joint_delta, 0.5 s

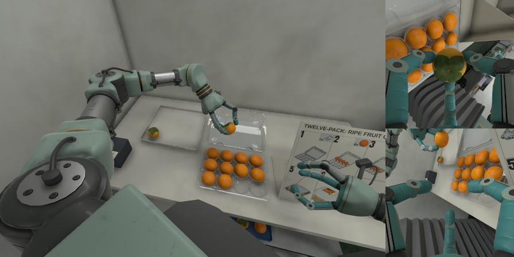R joints 65 53 -82 112 -57 34 -71, 453 -47 199, 8 94 -33, -7 -32 -94, 59, tips 0 -38 139, 33 19 139, -32 19 139. L joints 76 57 -81 88 -76 76 -45, 521 221 174, 2 -72 -69, 72 -47 51, 50, tips 0 33 147, 29 -17 146, -28 -16 146. Torso joints 438. Base. Head 39 46. Camera 89 51 625, 54 44 -72, 62 -78 0

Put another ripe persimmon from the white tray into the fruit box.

R356462649424616603247501t500500500i500500500m500500500 L351463597642665250649485t500495498i494503499m506504498 B500500500 E500500
